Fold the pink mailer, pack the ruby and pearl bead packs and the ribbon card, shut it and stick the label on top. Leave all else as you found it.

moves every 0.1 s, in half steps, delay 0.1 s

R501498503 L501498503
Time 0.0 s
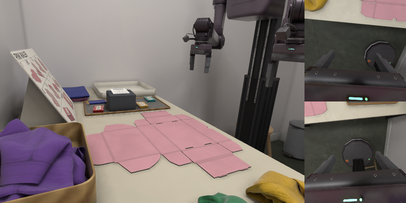C516 R558528501500600500459500591110e601488580 L600528393500600500459500591110e642487472

B502502500
B507509500
B513517500
B520526500
B526533500
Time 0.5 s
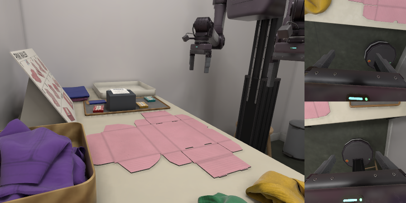C516 R556528494500600500459500591110e598488571 L597527386500600500459500591110e640487463

B532540500
B536545500
B538548500
B539550500
B540551500
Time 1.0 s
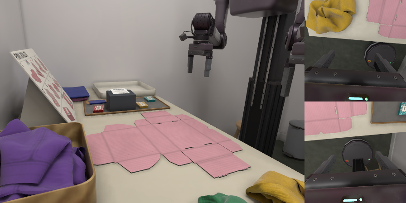C516 R549528466500600500459500591110e592488548 L590528358500600500459500591110e634487440

B540551500
B539549500
B537546500
B532540500
B527535500
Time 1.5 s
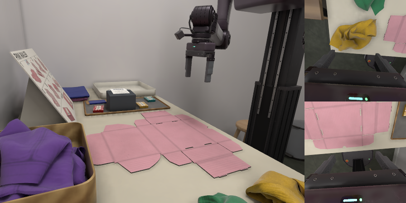C516 R540528429500600501459500591110e583488509 L581528321500600501459500591110e625487401

B522528500
B516520500
B509511500
hold
hold
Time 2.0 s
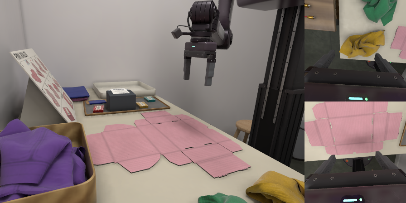C516 R537528418500600501459500591110e580488497 L579528310500600501459500591110e622487389

hold
hold
hold
hold
hold
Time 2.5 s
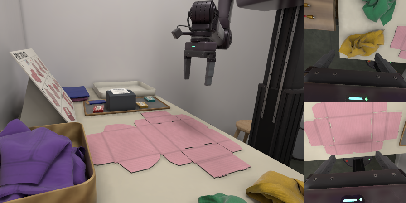C516 R537528418500600500459500591110e580488497 L579528310500600500459500591110e622487389

hold
hold
hold
hold
L499496497497500501500
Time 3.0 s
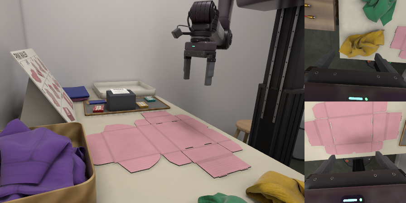C516 R537528419500600500459500591110e580488497 L579528311500600500459500591110e622487389

L497490489491498500500
L491484482483496498500
L482476477475496496500
L473468473469494500500
L464462477464492504500
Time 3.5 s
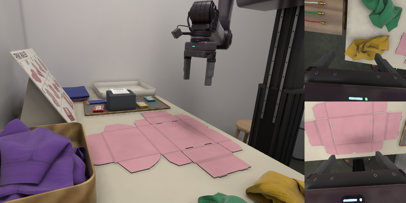C516 R537528418500600500459500591110e580488497 L575523305502598482456517588110e628487385

L452462489460494508500
L441468506460498513500
L435478530464504517500
L432490557470508523500
L436508584480512526500e563470465
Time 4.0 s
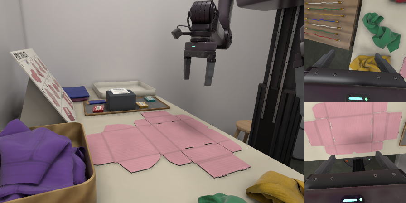C516 R537528418500600500459500591110e580488497 L560516307491587452451538578110e642484377

L448524610491514527500e561466464
L464538632501516528500e558464467
L483548647511516526500e553462471
L505552651519516521500e547462475
L524550650525514517500e541462476
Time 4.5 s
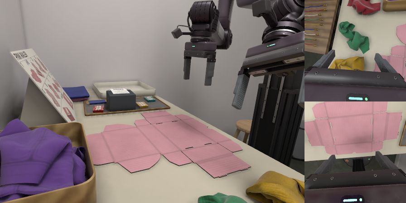C516 R537528418500600500459500591110e580488497 L551527345463582456454525585110e661471364

L537546638528510512500e534466482
L543538621528506507500e528470485
L542528598522504505500e520476488
L536518575517504502500e515482492
L523510548511502501500e509490496
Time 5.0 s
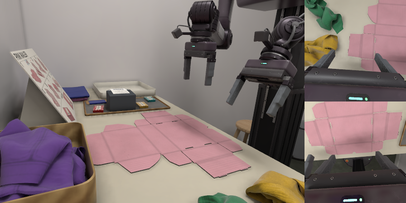C516 R537528418500600500459500591110e580488497 L562537374455586477458502591110e668462359

L511504522506500501500e504496497
hold
hold
hold
hold
hold
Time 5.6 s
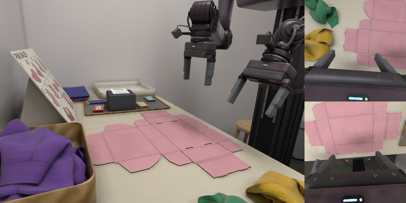C516 R537528418500600500459500591110e580488497 L563537377454587479458500591110e669462358

hold
L502498505
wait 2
R485512537494500512460 L496502500499500497460
R471526573488500523460 L492508498500500496460
R468532589486500527460 L491510500501500498460
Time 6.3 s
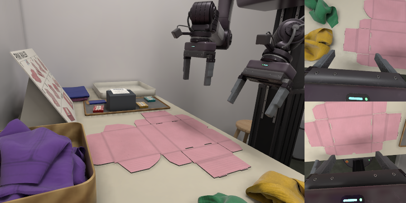C516 R535530423494600498459500591110e581488508 L562538376455587479458500591110e668463359

R467532586485500528500 L493510501501500498460
R466532584487500529460 L490510497502500496460
R467532582487498529460 L491510495500500496460
R467532582488498528460 L491510495500500496460
R469528578489500526460 L491510495502502496460
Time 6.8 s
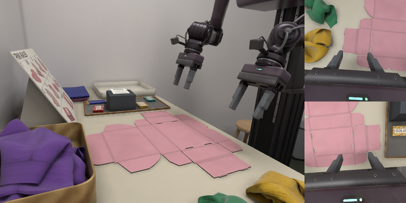C516 R526539447468593485458500591055e578478541 L560541375458589480458501591052e666467362

R482516549492500516460 L496504500501500498460
R494504517497500505467 L500500500500500500470
hold
hold
R503500499
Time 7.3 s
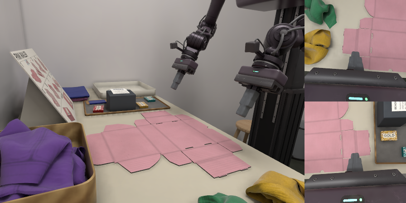C516 R522542455459589481458500591000e575473548 L559542375459589481459501591000e665468363

hold
R482510495 L483508494
R446528483502500496500 L449528476502500496500
R421542475502500492500 L424540463504500493500
R411546472502500492500 L415544459504500493500
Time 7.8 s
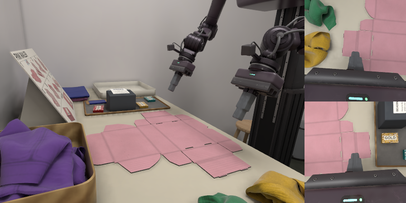C516 R517545453460590482458500591000e576477543 L554545372460590481459501591000e661472366

R413544473504500493500 L417544460504500493500
R416542475504502493500 L421544462504500493500
R422542476504500493500 L426542464504500493500
R427544476503500495500 L432544465503500495500
R445548481502500496500 L446548474502500496500
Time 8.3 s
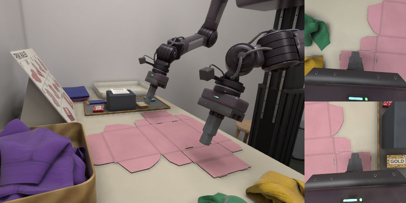C516 R492558446467593485458500591000e568485520 L531558361467593485459500591000e635483372

R470552489 L470552489
R491546495500500500500 L492544498
R502526501 L502526501498500499500
R505514503 L504514502
R502510501 L502512501
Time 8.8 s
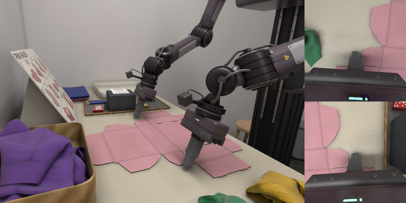C516 R484571443469594486458500591000e560485510 L522571358469594485459501591000e622483373

R500510500 L502510501
hold
hold
R503502495 L499502506
R505498491 L497498510
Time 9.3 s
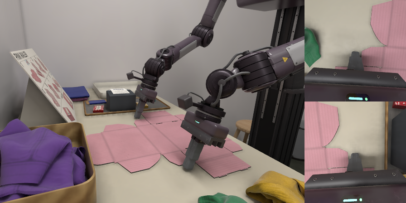C516 R484572443469594486459500591000e560485509 L523572358469594485459501591000e621483373

R506498488 L495498513502502501500
R506498492 L495498513
R507498495 L500498509
L501498507
hold
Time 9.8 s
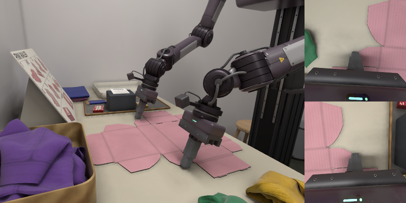C516 R485572440469594486458500591000e560485509 L521572360469594486459500591000e621483374

L501496503
R501494498498500499500 L501494503502500501500
R501492498496500498500 L501492503
R503488499495500497500 L501488503504500502500
R503486499493500496500e498498504 L501484503507500504500
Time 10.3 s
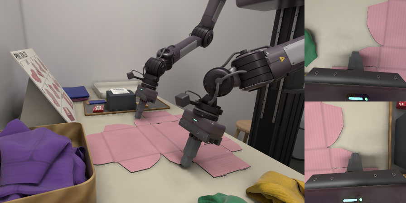C516 R485571440469594485459501591000e560485509 L521571360469594486459500591000e621484374

R504482497493500496500 L500482504509500505500
R503478495490500497500 L498480508509500505500
R505478494488500496500 L497478510511500505500e501500498
R507476490489500495500 L496476512511500505500
R509476487488500494500 L495474513512500506500
